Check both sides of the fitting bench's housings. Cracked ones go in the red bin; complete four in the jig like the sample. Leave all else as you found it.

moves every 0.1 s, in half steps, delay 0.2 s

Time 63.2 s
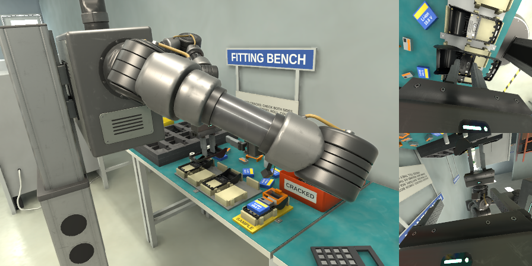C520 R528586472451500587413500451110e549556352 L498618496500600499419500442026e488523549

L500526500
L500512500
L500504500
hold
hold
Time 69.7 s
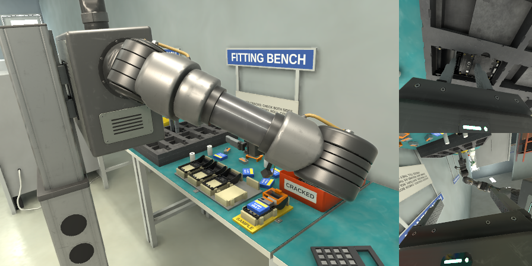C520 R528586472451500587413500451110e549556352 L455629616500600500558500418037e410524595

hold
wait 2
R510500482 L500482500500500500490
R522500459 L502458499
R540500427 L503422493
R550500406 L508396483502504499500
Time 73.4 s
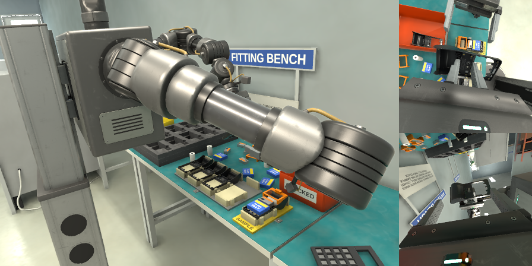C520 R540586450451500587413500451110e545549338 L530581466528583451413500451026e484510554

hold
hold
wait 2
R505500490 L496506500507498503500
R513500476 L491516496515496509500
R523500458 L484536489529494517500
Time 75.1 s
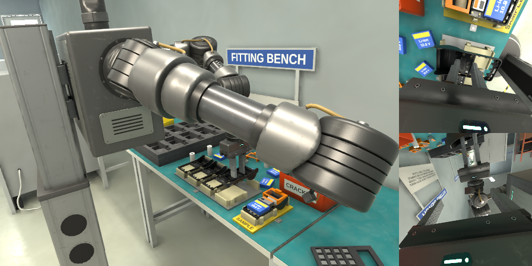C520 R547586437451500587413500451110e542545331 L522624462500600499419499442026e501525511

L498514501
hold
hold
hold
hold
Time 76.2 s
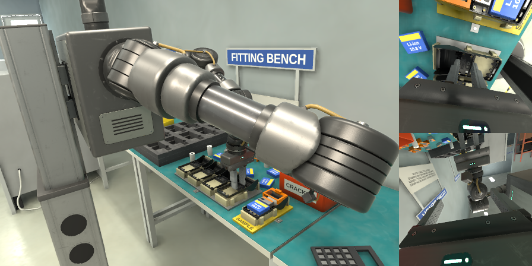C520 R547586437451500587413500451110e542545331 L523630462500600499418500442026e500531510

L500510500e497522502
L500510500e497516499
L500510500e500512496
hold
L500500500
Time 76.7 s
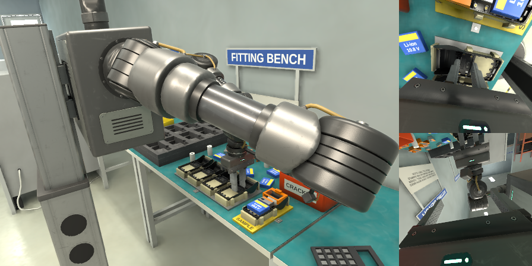C520 R547586437451500587413500451110e542545331 L523632462500600499418500442026e499534511

hold
hold
hold
hold
hold
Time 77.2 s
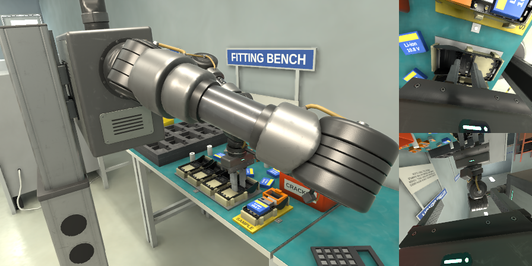C520 R547586437451500587413500451110e542545331 L523632462500600499418500442026e499534511

L500500500500500500510
hold
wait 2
L500496500
L498482501
L494464506500498500500
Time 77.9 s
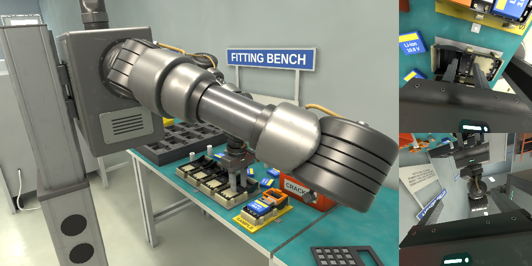C520 R547586437451500587413500451110e542545331 L523632462500600499418500442036e499534511

L478452532500488500500
L459450567500478500500
L444462593500470500500
L435476605500466500507e469466610
L430488611501466502500e463466605
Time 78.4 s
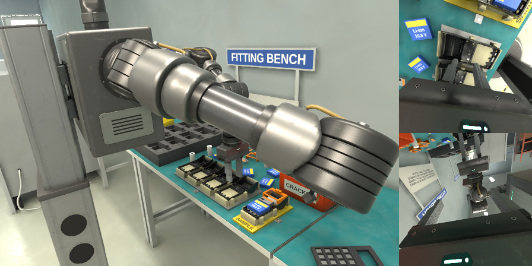C520 R547586437451500587413500451110e542545331 L517622471501600499425500434036e497528527

L430490611501464502500e452476609
L430494611501464502500
L430494611500464500500
L428498612499464503500
L429498609499466503500
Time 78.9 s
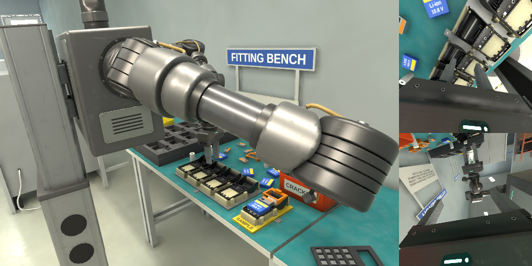C520 R547586437451500587413500451110e542545332 L499619500501600500450500413043e483523556

L430498608501466502500e404492596
L430498608500464500500e393490586
L431500610500464500500e383488581
L433500609500464500500
L430502611501464502500
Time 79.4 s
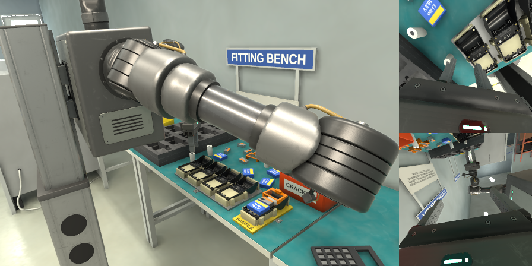C520 R547586437451500587413500451110e542545331 L481618529501600499481500402043e456521581

L430500608501466502500
L431502610501466502500
L431502610500464500500
L431502610500464500500e368488518
L431502610502466499500
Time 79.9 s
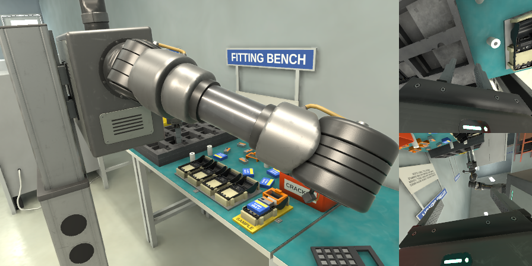C520 R547586437451500587413500451110e542545331 L462618558500600500513500401043e419520595

L432502607503466501500
L431504606501466502500
L434504606500466500500
L438502599500468500500
L453502576501474502500
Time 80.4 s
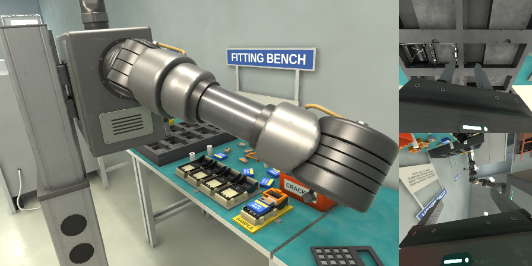C520 R547586437451500587413500451110e542545331 L444619587500600500544500410043e390519594

L471502548501484502500
L487500524503492501500
L493500511
hold
L500500500500500500500
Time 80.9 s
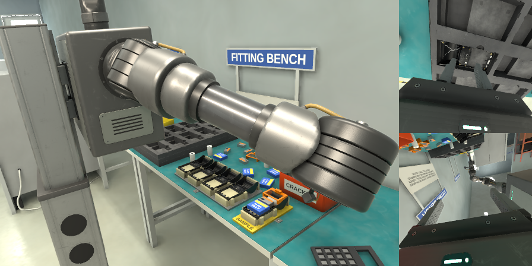C520 R547586437451500587413500451110e542545331 L435620602500600500558500419043e383520592

hold
hold
L501516502
L501534502
L501542502
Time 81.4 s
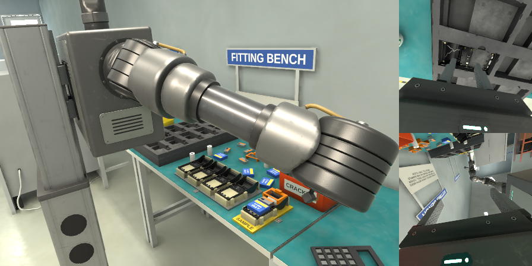C520 R547586437451500587413500451110e542545331 L435621602500600500558500419043e384520593

L500538500
L500526500
L500514500500500500476
L500506500
L500504500
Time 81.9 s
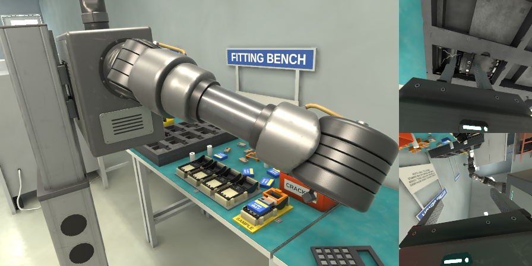C520 R547586437451500587413500451110e542545331 L435629603500600500558500419043e388523593

hold
hold
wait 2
R505484490 L500482500499500498490
R513466476 L502462499
R524440455 L507430493500502500500
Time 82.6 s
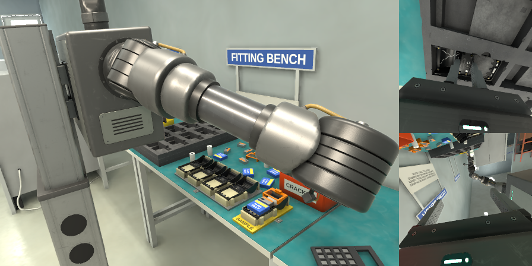C520 R547586437451500587413500451110e541544331 L435629602500600500558500419027e387523593

R529426445 L519412481501506502500
R528434450 L548426456501514502500
R520456467 L578456431502522503500
R513476483 L594478419504528502500
R507490493 L595486418504528502500e611486509
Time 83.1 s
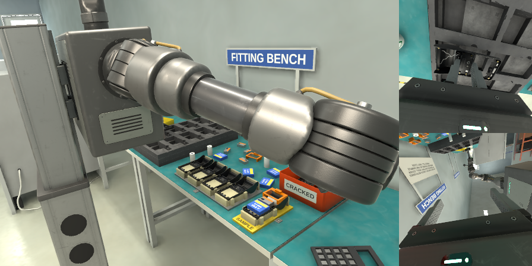C520 R553570426452501588412500452110e537535322 L442612596500600501552501415026e390518594

R502496496 L596490416503528501500e621484506
L596492416503528501500
L595494414503530501500
L594496417503528501500e634484474
L594496417503528501500e637476463
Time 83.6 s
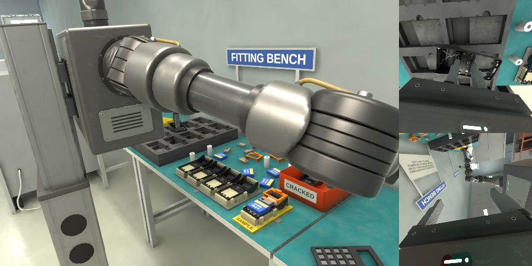C520 R554568424451500587413500451110e537533322 L467609574499600505529505404026e422515594

L593496418504528502500e633480454
L596496416503528501500
L595498418504528500500
L595500418503528498500
L593502418503528498500
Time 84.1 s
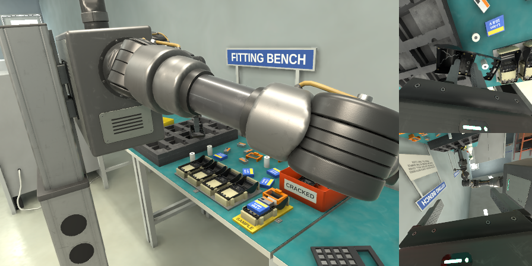C520 R554568424451500587413500451110e537534322 L492608552499600508503508400026e457512581

L596500416503528498500
L596500416504528500500e594496408
L596500416504528500500
L597500417503528498500
L596502416502528496500
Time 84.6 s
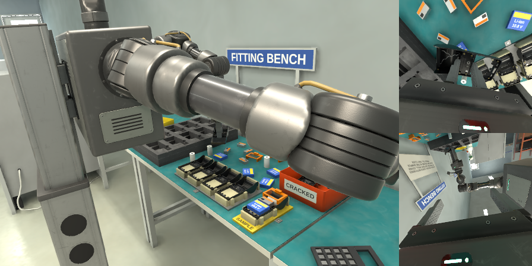C520 R554568424451500587413500451110e537534322 L517609530502599511478512403026e482512558

L596502416502528496500
L592504420503526498500
L586504426503524498500
L564502444503520498500
L542500465502514496500
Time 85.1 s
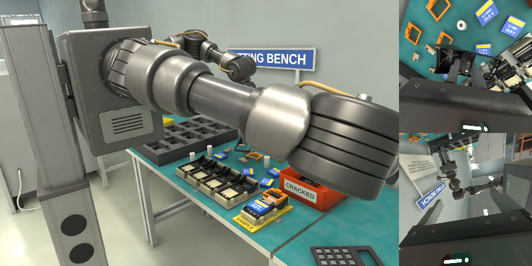C520 R554568424451500587413500451110e537534322 L542609508506599513455514412026e497515530

L521500485
L510500494499502498500
hold
hold
hold
